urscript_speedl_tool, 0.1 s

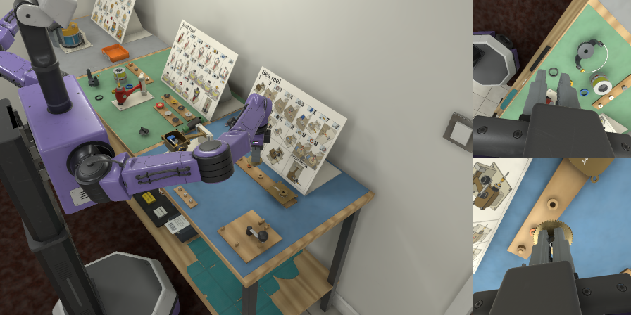R 68 946 1053, 0 100 1, -13 1 -99, 8. L -743 787 1590, 0 100 0, 44 0 90, 17. Base. Camera 1043, 0 67 74, 100 0 0

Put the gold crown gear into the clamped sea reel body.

speedl(in_tool([-0.227, -0.045, -0.080, 0.00, 0.00, 0.00]), a=5) # right
rq_move(255) # right
speedl(in_tool([0.000, 0.000, 0.000, 0.00, 0.00, 0.00]), a=5) # left
rq_move(208) # left
set_base([0.000, 0.000, 0.00])
